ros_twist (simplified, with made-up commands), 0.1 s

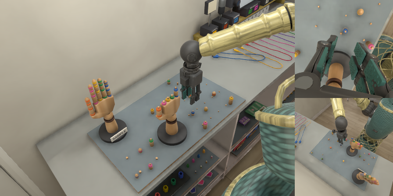R 605 -205 152, -1 0 -100, -99 -12 1, 36. Camera 26 308 892, 64 -33 -69, -54 -83 -11

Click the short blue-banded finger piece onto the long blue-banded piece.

twist: {linear: {x: 0.004, y: -0.015, z: -0.211}, angular: {x: 0.00, y: 0.00, z: 0.00}}
gripper: {position: 0.036}
